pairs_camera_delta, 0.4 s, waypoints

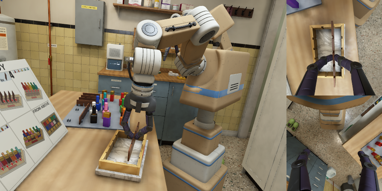R 181 -237 1202, -10 96 27, -68 13 -72, 126, tips 0 -74 146, 0 74 147. L -25 123 579, -14 89 42, 98 18 -6, 0, tips 0 6 145, 0 -8 146. Base. Camera 1223, 10 -96 -27

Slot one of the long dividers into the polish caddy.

R: position x=+1 y=+0 z=+0 rotation rx=+0.0 ry=+0.0 rz=+0.1 | L: position x=-2 y=+8 z=+2 rotation rx=-5.0 ry=-0.6 rz=-0.1 grip=+1 thumb thumb_x=+0 thumb_y=-23 thumb_z=-14 index index_x=+0 index_y=+34 index_z=-23 | base forward=+0 left=+0 turn_left=+0.0
